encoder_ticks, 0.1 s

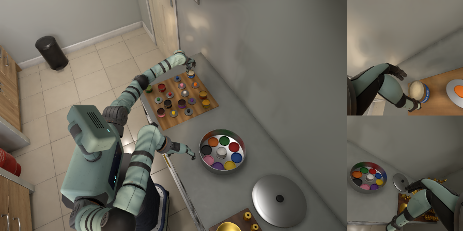R joints 143 46 -88 109 -110 97 -117, 404 21 367, 0 0 -100, 100 0 0, 81, tips 13 -10 103, 18 89 104, 3 90 105. L joints 19 74 12 49 69 -72 44, 404 798 80, 0 0 -100, -52 -85 0, 64, tips 13 -1 105, 18 -78 106, 3 -78 105. Torso joints 228. Base. Camera 489 -365 1232, -12 55 -82, 99 8 -9
3680,2572,1043,3285,796,3154,713,81,13,-10,103,18,89,104,3,90,105,2262,2893,2189,2606,2835,1224,2552,64,13,-1,105,18,-78,106,3,-78,105,228,0,0,2048

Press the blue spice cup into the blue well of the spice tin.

3681,2572,1043,3285,796,3154,713,81,13,-10,103,18,89,104,3,90,105,2262,2888,2187,2604,2831,1231,2550,64,13,-1,105,18,-77,105,3,-77,105,228,0,0,2048
